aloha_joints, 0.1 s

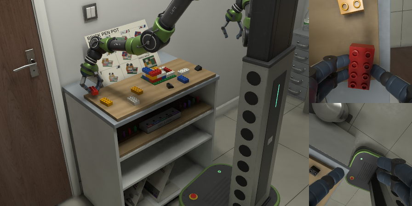R joints 56 -17 131 42 -106 109, 286 -395 205, 0 0 -100, -87 -50 0, 46, tips 0 -32 145, 12 31 147, -12 31 147. L joints 8 29 52 -37 -66 -107, 642 359 64, -1 -3 -100, 33 94 -4, 25, tips 0 21 144, 12 -21 146, -12 -21 147. Torso joints 772. Base. Camera -683 1331 930, 58 -63 -51, -75 -66 -3
[0.145, 0.500, 0.909, -0.640, -1.145, -1.863, 0.20, 0.000, 0.021, 0.144, 0.012, -0.021, 0.146, -0.012, -0.021, 0.147, 0.972, -0.297, 2.287, 0.727, -1.844, 1.903, 0.36, 0.000, -0.032, 0.145, 0.012, 0.031, 0.147, -0.012, 0.031, 0.147, 0.772, 0.000, 0.000, 0.000]

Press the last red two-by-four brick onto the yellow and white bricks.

[0.146, 0.500, 0.912, -0.638, -1.149, -1.867, 0.08, 0.000, -0.008, 0.129, 0.012, 0.005, 0.135, -0.012, 0.007, 0.135, 0.972, -0.297, 2.287, 0.727, -1.844, 1.903, 0.37, 0.000, -0.032, 0.145, 0.012, 0.032, 0.146, -0.012, 0.032, 0.146, 0.772, 0.000, 0.000, 0.000]
